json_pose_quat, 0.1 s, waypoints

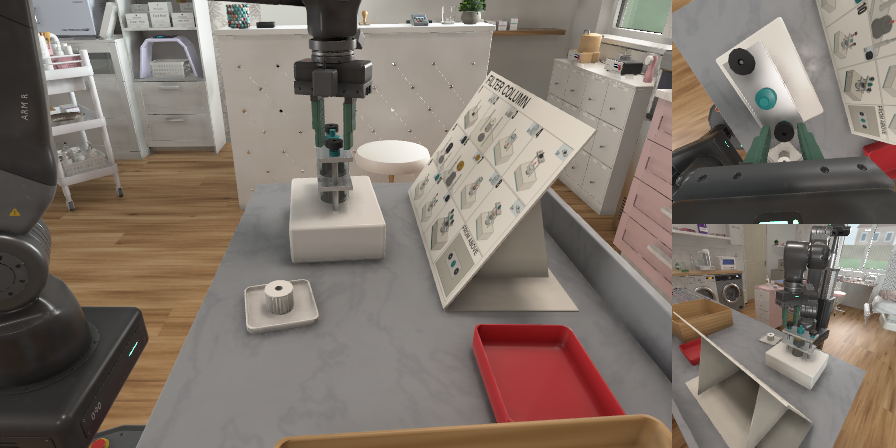R 525 181 198, 0 0 -100, 95 -31 0, 37. Base. Camera 547 -520 413, -3 88 -47, 100 2 -2
{"arm": {"position": [0.525, 0.181, 0.198], "rotation": [0.001, 0.811, 0.585, -0.002], "gripper": 0.037}, "base": [0.000, 0.000, 0.000]}

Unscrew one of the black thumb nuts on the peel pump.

{"arm": {"rotation": [0.002, 0.933, 0.361, -0.002], "gripper": 0.000}, "base": [0.000, 0.000, -0.001]}
